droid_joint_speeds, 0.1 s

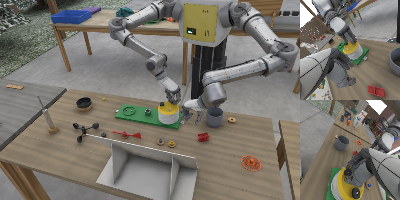R joints 77 39 -94 112 68 -33 11, 534 54 124, -1 -2 -100, 9 100 -2, 20, tips 15 30 134, 26 67 136, 7 66 135, -11 46 62. L joints 60 57 -64 92 112 -62 -61, 627 218 131, -1 -1 -100, 12 99 -1, 33, tips 15 -26 134, 26 -75 135, 7 -75 136, -11 -44 71. Torso joints 792. Base. Camera 1369 545 847, -64 -50 -59, -57 82 -7

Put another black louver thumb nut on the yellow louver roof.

[-0.75, -0.24, 0.50, 0.31, -1.84, -1.48, 2.46, 0.97, 0.004, 0.049, -0.015, -0.002, -0.013, -0.002, 0.001, -0.014, -0.004, 0.001, 0.003, -0.028, -0.01, 0.01, 0.01, 0.00, 0.01, 0.00, -0.02, 0.68, 0.000, 0.000, 0.000, 0.000, 0.000, 0.000, 0.000, 0.000, 0.000, 0.000, 0.000, 0.000, 0.001, 0.000, 0.000, 0.00]
